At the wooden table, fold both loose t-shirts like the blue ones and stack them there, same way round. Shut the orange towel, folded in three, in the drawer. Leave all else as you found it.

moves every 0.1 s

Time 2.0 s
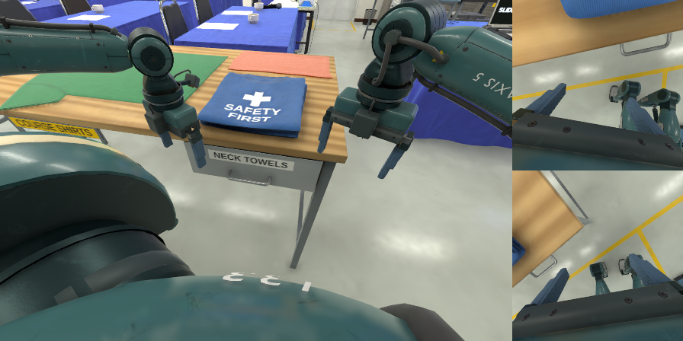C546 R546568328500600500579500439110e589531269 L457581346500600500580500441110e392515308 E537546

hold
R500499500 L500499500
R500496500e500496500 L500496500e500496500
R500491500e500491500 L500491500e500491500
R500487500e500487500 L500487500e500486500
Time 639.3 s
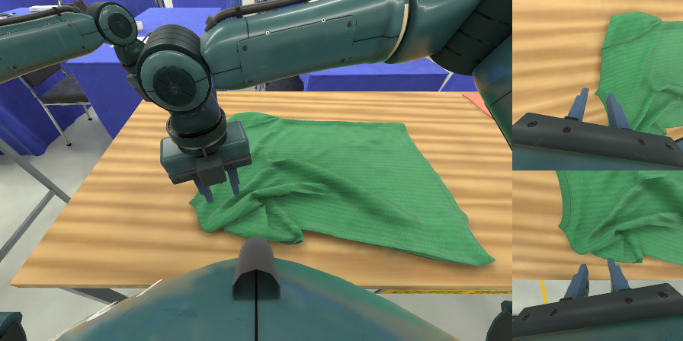C548 R485573307505600505595494529037e558510311 L451576368525595517589484458034e393526297 E500548

R545487503499489501500e550497494 L481487477501513509504
R546488503498488501500e551498490 L482488477501513509500
R547489502498488501503 L484489478501513508500
R546491501498489501500 L487491479501513508500e490491487
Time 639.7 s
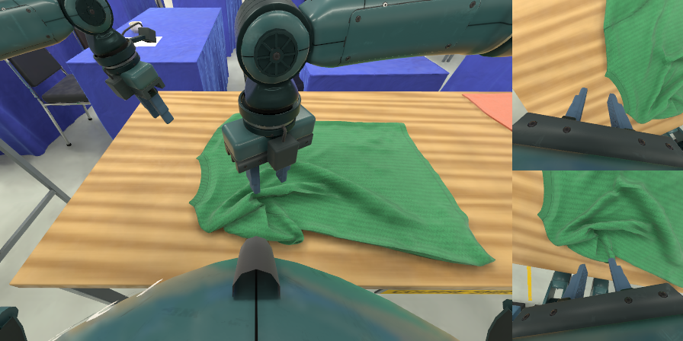C548 R506567308502600505589496546040e580509307 L443570358516598515581496441038e387523291 E500548

R544493501498489501500 L489492479501513508500
R541495501499488500500 L492493480500512507500
R538496500499488499500 L494494481499511505503
R537496499499488499500 L495494482499510503500
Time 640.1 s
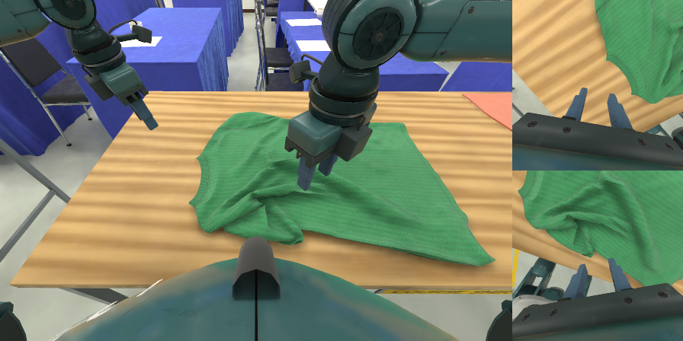C548 R524564309500600504579498561040e599513299 L439567349509599513568504427038e383521287 E500548

R537496499499488500500 L496494482498509502500
R538496500499489500500 L496494482498509502500
R538496500498489499500 L496495482498509502500
R538496499498488499500e527509472 L496495482498509502500
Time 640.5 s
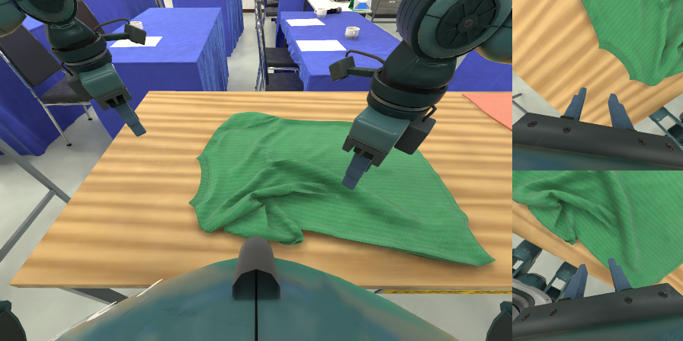C548 R541562309499600503567499574040e614519288 L438564341507599510557504418041e381520283 E500548

R538497499499488499500e525508470 L497495483498509502500
R538497499499488500500e523509469 L497496483498509502500
R538497500499488500500 L497496483498509502500
R539497500500489500500 L497496483498509502500
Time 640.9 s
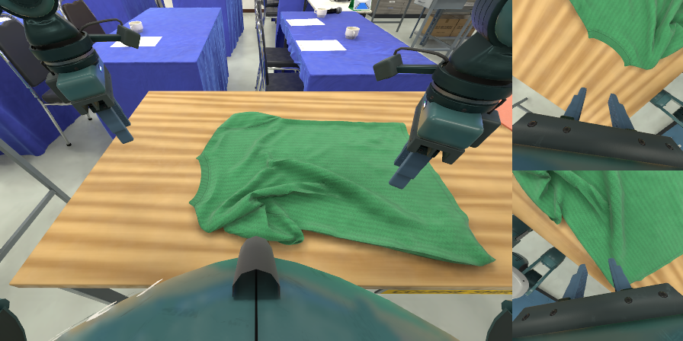C548 R558561309499600501552499585040e624523275 L436562334506600506545503411041e378520280 E500548

R539498499499489499500 L497497483498509502500
R539498499499488499500 L498497483498509502500
R539498500499488500500 L498497484498509502500e497497494
R540498500499488500500 L499498484499509502500e497496493
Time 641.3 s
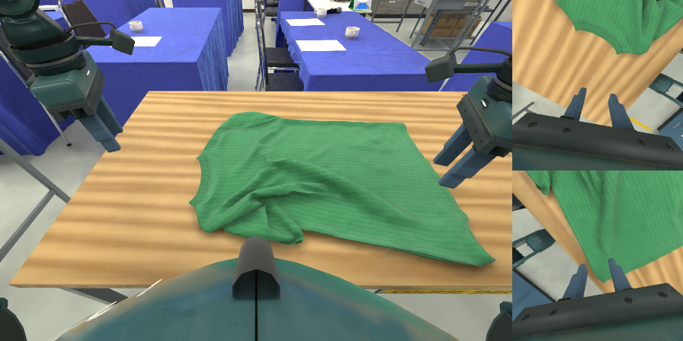C548 R576560309499600501537500593040e631528261 L435561326503600503532502405041e377520277 E500548

R540499500499488499500 L499499484499509502500
R540500499499488499500 L499499484498509502500
R537500499500489500500 L499499486498509502500
R523500500500493500500 L500500491
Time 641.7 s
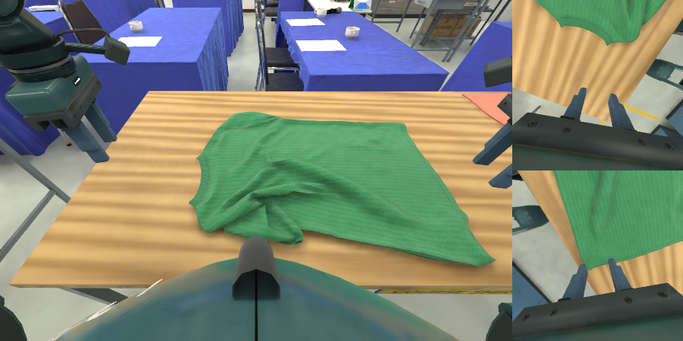C548 R593560308500600500520500598040e633532250 L435560319501600501519501402041e375520274 E500548

L500500497
hold
hold
hold
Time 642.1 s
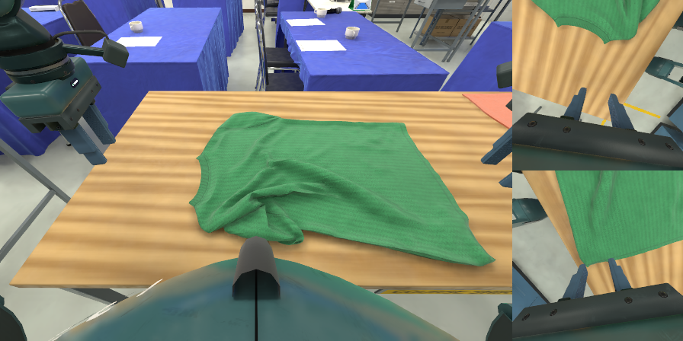C548 R595560309500600500517500598040e634533250 L435560319500600501518501402041e375520274 E500548

B499497500
B498492500
B497486500
B497480500
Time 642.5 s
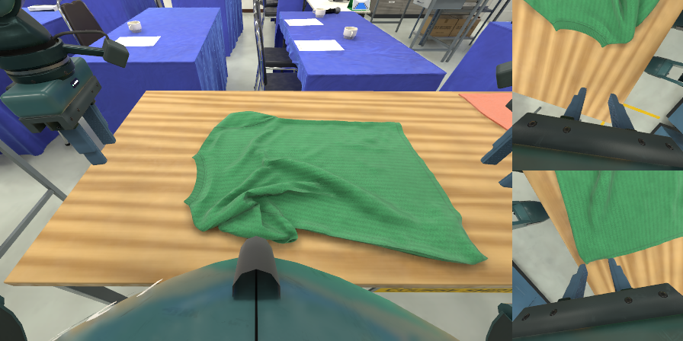C548 R595560309500600500517500598040e634532250 L435560319500600500518500402041e376520274 E500548

B496475500
B495471500
B494469500
B493467501
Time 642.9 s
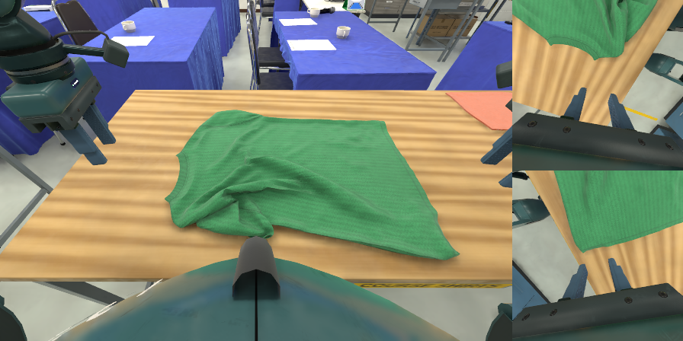C548 R595560309500600500517500598040e632532250 L435560319500600500518500402041e374520275 E500548

B493465501
B493464500
B493465500
B494468500
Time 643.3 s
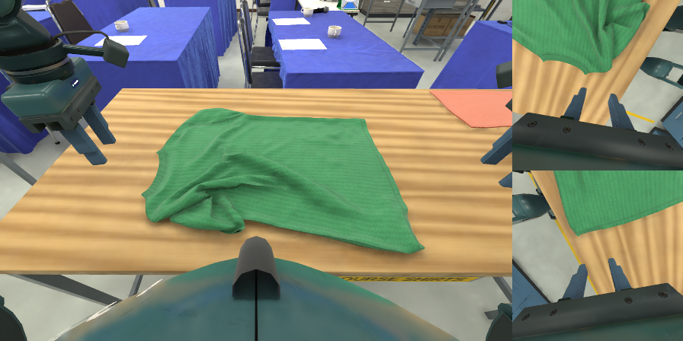C548 R595560309500600500517500598040e632532250 L435560319500600501518500402041e373520275 E500548

B495471500
B495474500
B495478500
B497483500
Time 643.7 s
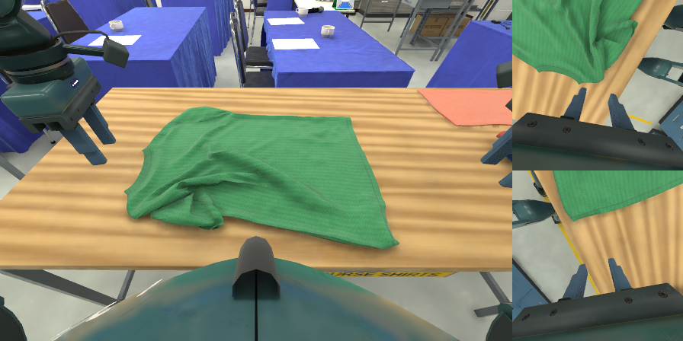C548 R595560309500600500517500598040e632532250 L435560319500600501518501402041e374520275 E500548

B498488500
B499494500
hold
hold
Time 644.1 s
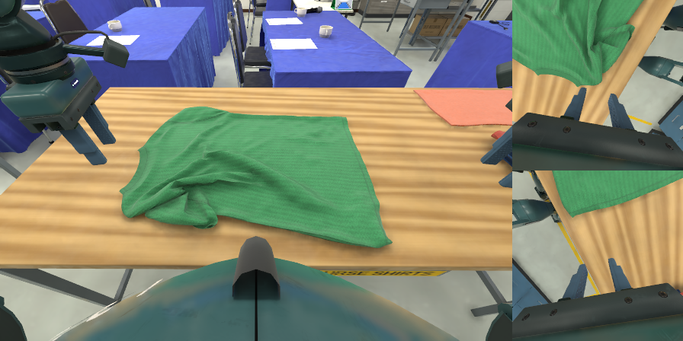C548 R595560309500600500517500598040e634532250 L435560319500600501518500402041e375520274 E500548

hold
hold
R499501499 L501501499
R492507498500499500500 L504506497500501500500
R486514496501498500500 L507511494501502500500
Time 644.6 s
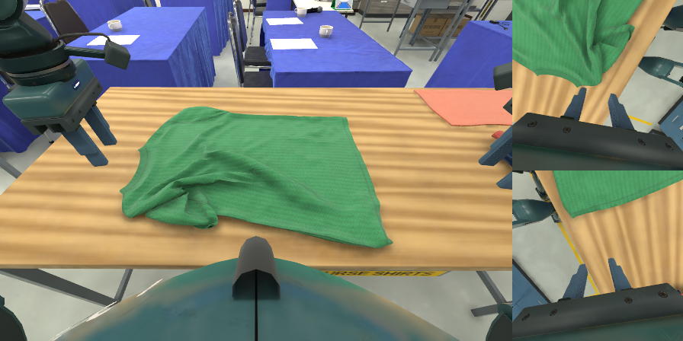C548 R593561308500600500517500599040e634533250 L436561318500600501517500401041e375520274 E500548

R483516495501497500500 L509514493501503500500
R482516494501497500500 L510514493501503500500
R482517495501497500500 L510514493501503500500
R482517495502497500500 L509514493501503500500
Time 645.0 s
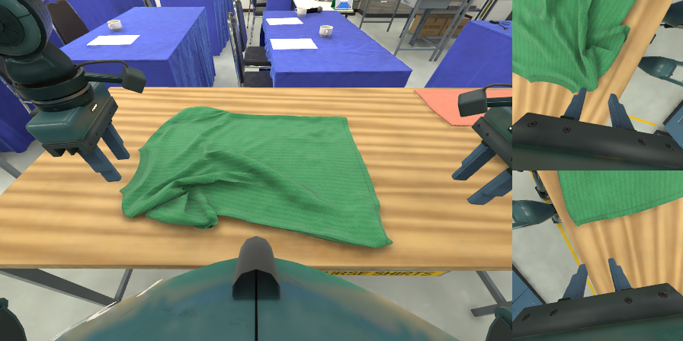C548 R586568306501600502513498599040e634533250 L440567315500600502513502401041e376522275 E500548

R482516494502497500500 L509514493501503500500
R482516494501497500500 L510514493501503500500
R482517495501497501500 L510514493501502500500
R482517495501497501500 L509514493501502500503
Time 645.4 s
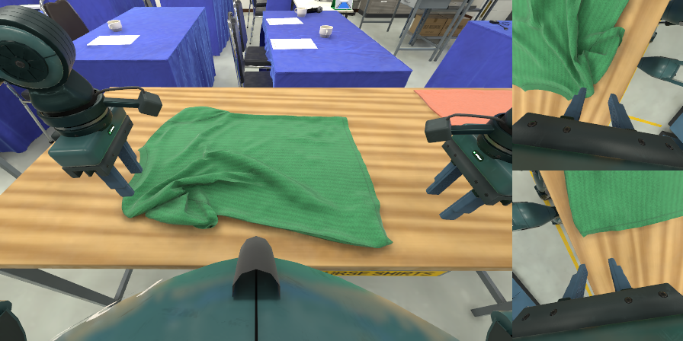C548 R578576304500600504508496600040e633534252 L444573312500600504509504400041e376523277 E500548

R483516494501497500500 L509514493501503500500
R483516495501497500500 L510514493501503500500
R482516495501497500500 L509514493501503501500
R482516495501497500500 L509514493502503500500
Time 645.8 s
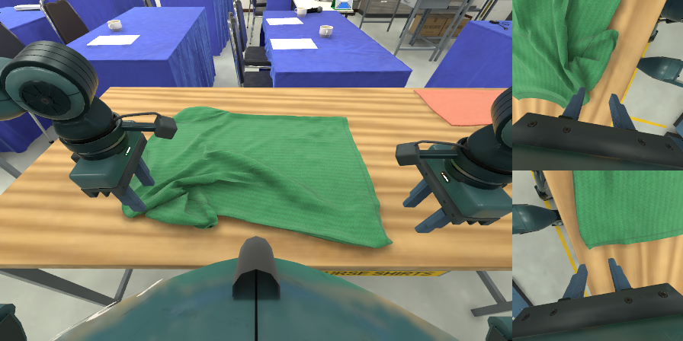C548 R571582302500600505504495600040e632534256 L448579309500600505505505400044e378525280 E500548

R482516495501497500500 L509514493501503500500e504500506
R484515495501497500500 L509513493501503500500
R490509497 L506507497
R497503499
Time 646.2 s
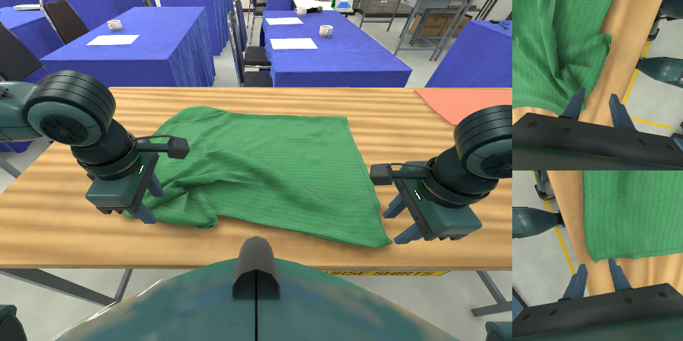C548 R563589299500600507500493600040e631535262 L452585306500600507500507400044e379525282 E500548

L500500500
R500500500
L500501500
R498505499 L498507502
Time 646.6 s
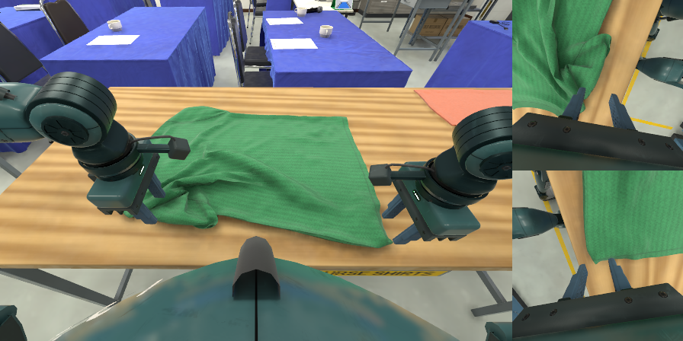C548 R563589299500600507500493600040e631535262 L452585306500600507500507400044e379525282 E500548

R497509499 L497513504
R498506499 L497515505
R499502500 L498515504
L499509502
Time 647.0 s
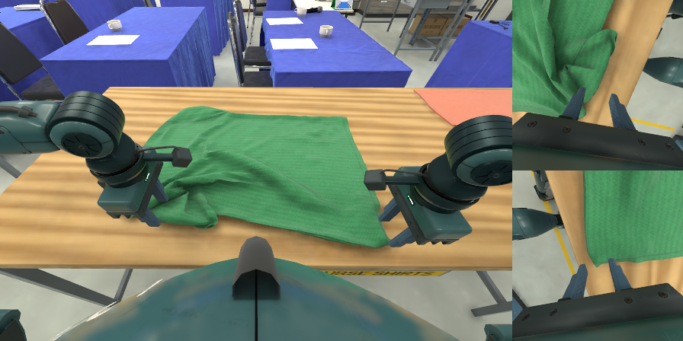C548 R562592299500600507500493600040e631536263 L451592308500600507500507400044e379528283 E500548

L499503501
hold
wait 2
R500500501 L500500501 B499500500
R500500503 L500500503 B497500500
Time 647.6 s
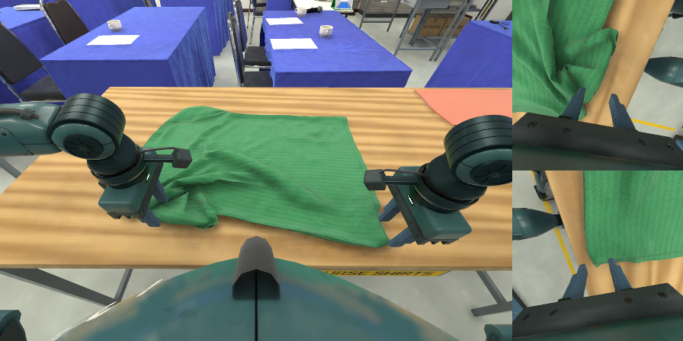C548 R562592299500600507500493600040e630536263 L451592308500600507500507400044e379528282 E500548

R500500505e499497502 L501500505 B495500500
R500500507e500496503 L501499507 B494500500
R500500509 L500499509 B492500500
R500500510 L500500510 B490500500
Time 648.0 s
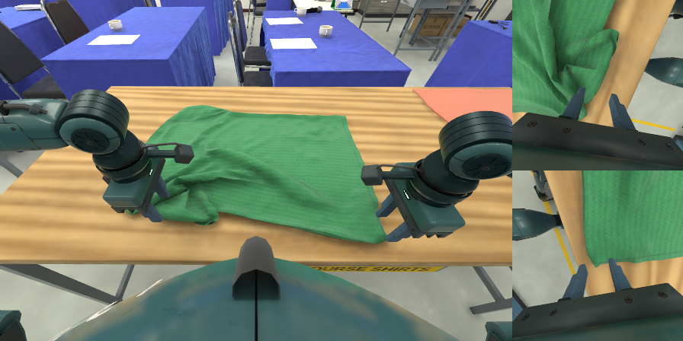C548 R562592302500600506500494600040e630535265 L451592311500600507500507400044e379528283 E500548

R500500511 L500500511 B488500500
R500500513 L500500513 B487500500
R501500514 L500500514 B486500500
R500500515 L500500515 B486500500
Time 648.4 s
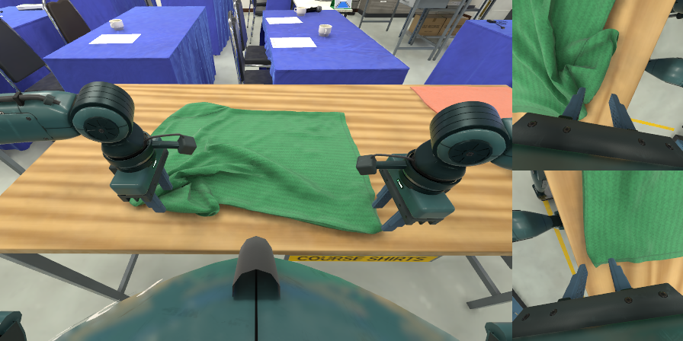C548 R562592308500600506500494600040e629535268 L451592317500600507500507400044e381529285 E500548

R500500516 L501499516 B485500500
R500500516 L500500517 B484500500
R500500516 L500500516 B484500500
R500500516 L500499515 B484500500
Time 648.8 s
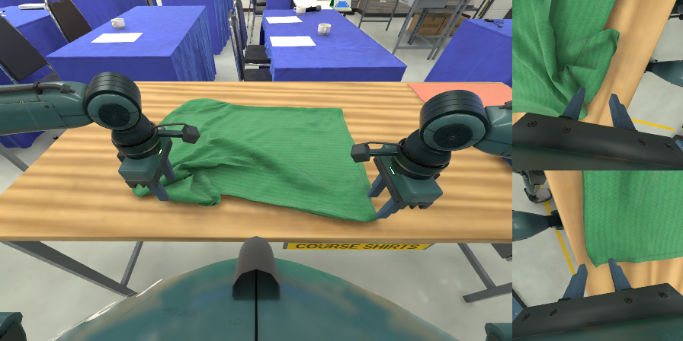C548 R562592315500600507500493600040e627536272 L451592324500600507500507400044e383529288 E500548

R500500516 L500500516 B485500500
R501500515 L500500515 B485500500
R500501514 L501500514e505496505 B486500500
R500500513e497497506 L500500513 B487500500
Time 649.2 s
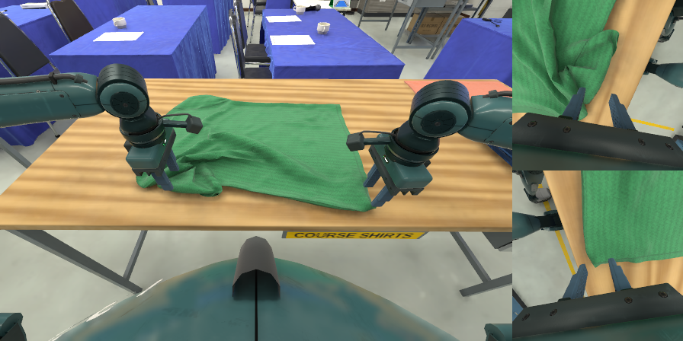C548 R562592322500600506500494600040e625536276 L451592330500600507500507400044e385528290 E500548

R500500512 L500499512 B488500500
R500500511 L500500510 B490500500
R500500509 L500500509 B491500500
R500500507 L500500508 B493500500
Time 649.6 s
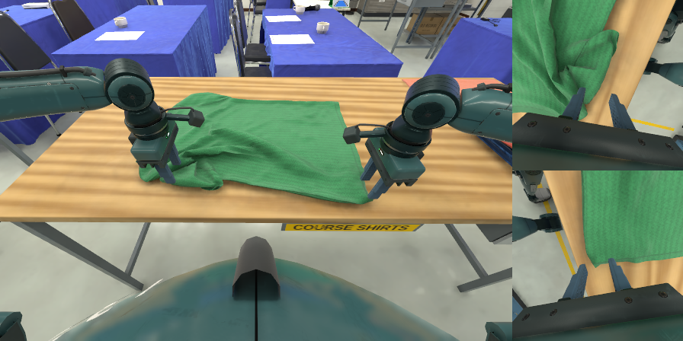C548 R562592326500600507500493600040e624535278 L451592335500600507500507400044e387528292 E500548

R500500505 L500500505 B495500500
R500500504 L500500503 B497500500
hold
hold
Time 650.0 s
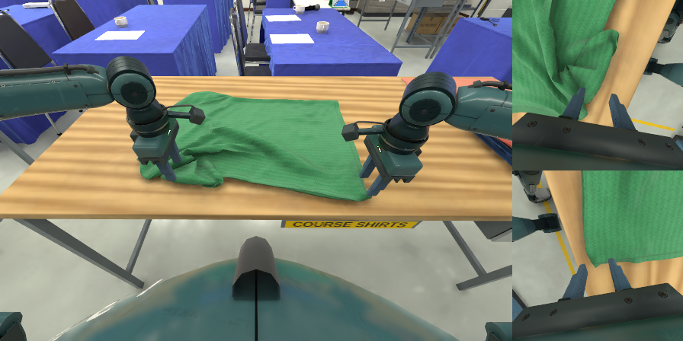C548 R562592328500600507500493600040e623535279 L451592337500600507500507400044e387528293 E500548

hold
R499506498 L499507501
R498513496 L498514502
R498516496 L498517503
